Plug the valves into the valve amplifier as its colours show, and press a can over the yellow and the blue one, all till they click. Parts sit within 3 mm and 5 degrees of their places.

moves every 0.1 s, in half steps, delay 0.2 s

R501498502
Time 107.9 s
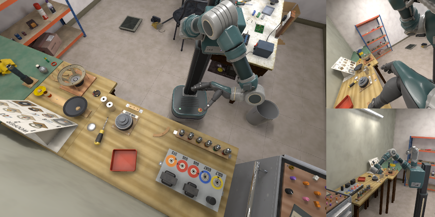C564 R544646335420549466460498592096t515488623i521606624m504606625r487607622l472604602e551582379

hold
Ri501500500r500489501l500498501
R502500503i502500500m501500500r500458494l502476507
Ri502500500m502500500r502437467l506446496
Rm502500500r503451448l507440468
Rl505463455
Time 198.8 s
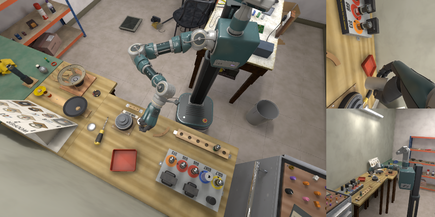C564 R479677312433574498503500400033t515520624i524567626m506569625r490542556l478542551e469657403

R596498435498484501500t503514498i498490497r500501500
R597498436498484501500
R596498437500484500500
R597498436500484500500
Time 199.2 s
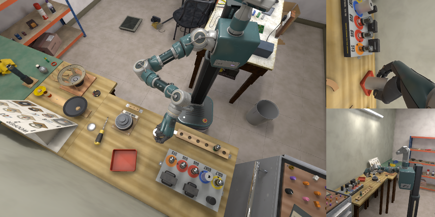C564 R499677297434574490515500401033t515520625i524567626m506569625r490543556l478542551e479665384

R597498436500484500500e555506424
R597498436498484501500e556500428
R595498436497484500500
R596498435499484498500
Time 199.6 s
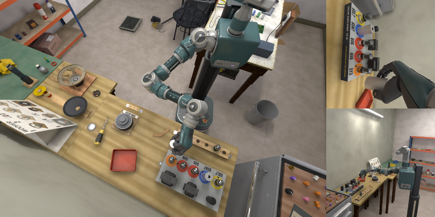C564 R520677283435574483526500403033t516520625i524567626m506568625r490543556l478542551e491667367

R597498436500484500500
R597498436500484500500
R596498437499484498500
R596496437497484500500
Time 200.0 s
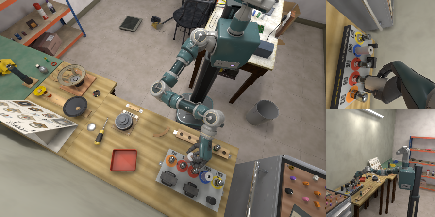C564 R540677269437574476536501407033t516520625i524567626m506568625r490543556l478542551e506667354

R596498437497484500500
R593498437499484498500
R584502444500484500500t501515497m500496499e566478468
R569508456498484501500
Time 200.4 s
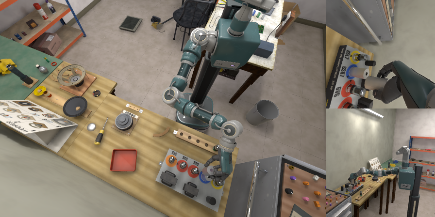C564 R560677255441574469546500411033t516520625i524567626m506568625r490543556l478542551e522664344

R546514471497488500500
R524518486499490498500
R509516495499492498500
R503512500
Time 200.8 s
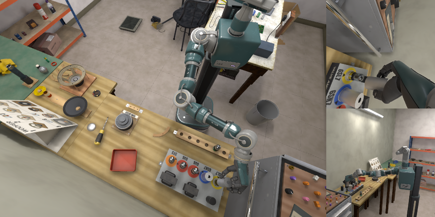C564 R572679246444574463555500416033t515520625i524567626m506568625r490543556l478542551e530662341

R501506502500498500500
hold
hold
hold
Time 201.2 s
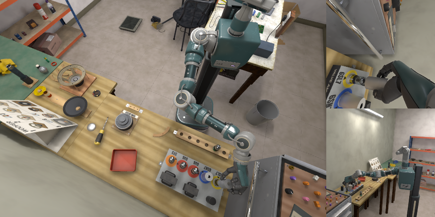C564 R573682245445574462557500418033t515520625i524567626m506568625r490543556l478542551e530663342

R502502503499500498500
R504506505500500497500
R502514506502500496500
R502520506501500494500
R502534506
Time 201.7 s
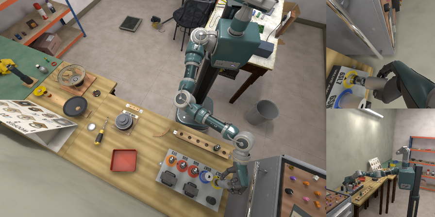C564 R573682246446575462557499418033t515520625i524567626m506568625r490543556l478542551e529664342

R501544504
R501546502
R501540502
R504526502502500499500
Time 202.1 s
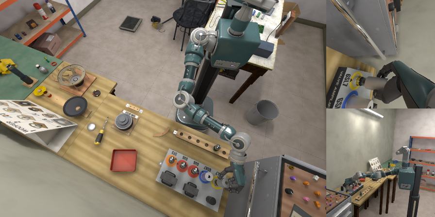C564 R573690246448576462557498418033t515520625i524567626m506568625r490543556l478542551e529669344

R502516503
R501506502500500500500
hold
hold
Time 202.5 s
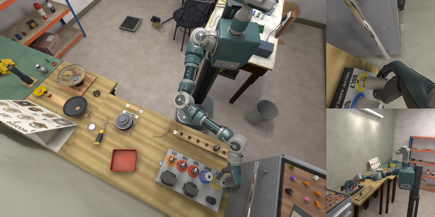C564 R573696246448577462557499418033t515520625i524567626m506568625r490543556l478542551e529671345

hold
R502500503
R501506502
R501510502
R501510502
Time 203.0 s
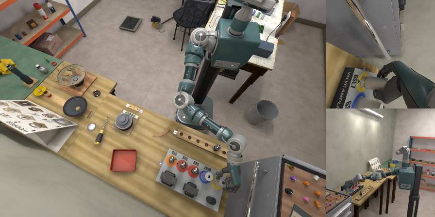C564 R573696246448577462557498418033t515520625i524567626m506568625r490543556l478542551e529671345

R503510500
R501510502
R502510503
R502508503
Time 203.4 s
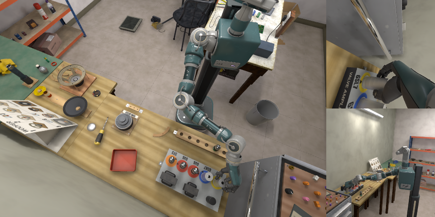C564 R573699246448577462557498418033t515520625i524567626m506568625r490543556l478542551e530672345

R501508502
R501506502
hold
hold
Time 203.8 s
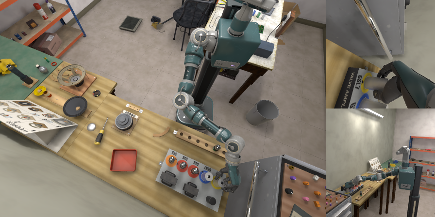C564 R573700246448577462557498418033t515520625i524567626m506568625r490543556l478542551e530672345

R501506502t502521495i499487496m499493497
R501510502t504532490i498482494m499488495r500500501
R501514502t505535489i498481494m500486495
R501516502t506535488m500487495r500500499
R501520502r500500499
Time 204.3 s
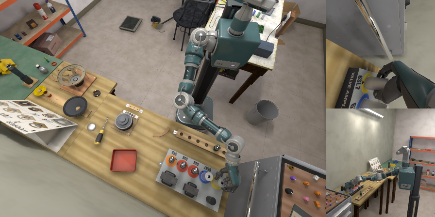C564 R573700246448577462557498418031t513520624i524566625m505568625r490543557l478542551e530673346

R500524503
R498526501
R498530501t509534489m500486495
R498528501
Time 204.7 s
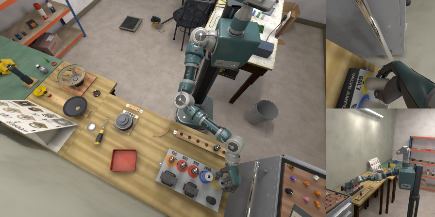C564 R573701246448576461557497418031t511521624i525565625m506568625r490543556l478542551e530673346

R497530502t510535489i496482494
R496526501
R496526501t507535488i497484494
hold
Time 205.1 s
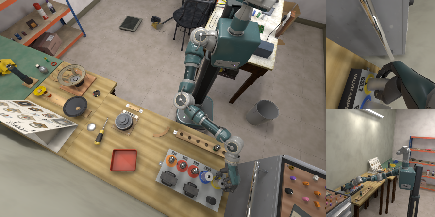C564 R574702246448576461558497418031t511521624i524565625m506568625r490543556l478542551e531674346

R496526501
hold
R496528501
R496532501
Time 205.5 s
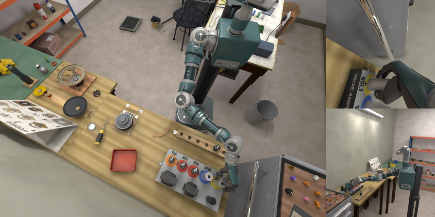C564 R574703246448576461558497418031t511520624i524564625m506568625r490543556l478542551e531674346

R496536501
R494538499
R494542499
R494546499
